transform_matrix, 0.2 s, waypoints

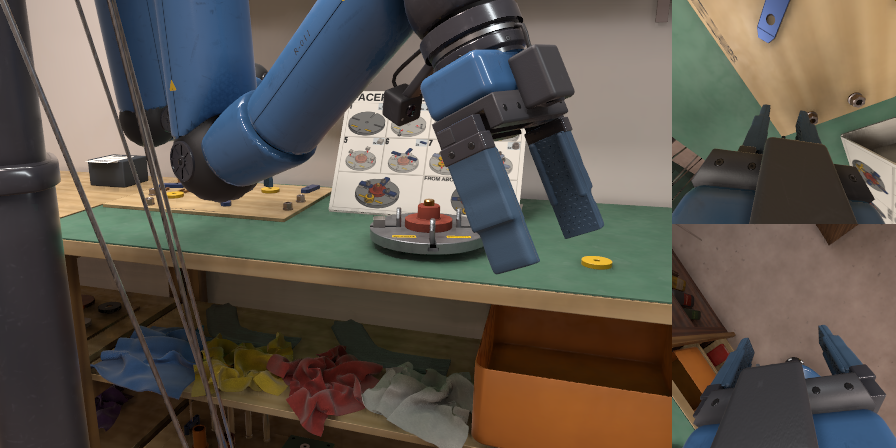R 196 -576 224, 14 -43 -89, -95 -31 0, 94. L 377 410 74, 0 -1 -100, 100 8 0, 39. Base. Camera -117 -852 337, 46 85 -26, 88 -48 -1
right matrix: 0.277 -0.950 0.142 0.196 -0.847 -0.312 -0.431 -0.576 0.454 -0.001 -0.891 0.224; gripper: 0.094
left matrix: -0.078 0.997 0.003 0.377 0.997 0.078 -0.014 0.410 -0.014 0.002 -1.000 0.074; gripper: 0.039
base: 0.000 0.000 0.000

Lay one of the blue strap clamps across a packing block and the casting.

right matrix: 0.277 -0.950 0.142 0.197 -0.846 -0.311 -0.432 -0.576 0.455 0.000 -0.891 0.224
left matrix: 0.079 0.997 0.002 0.355 0.997 -0.079 -0.002 0.469 -0.002 0.002 -1.000 0.062
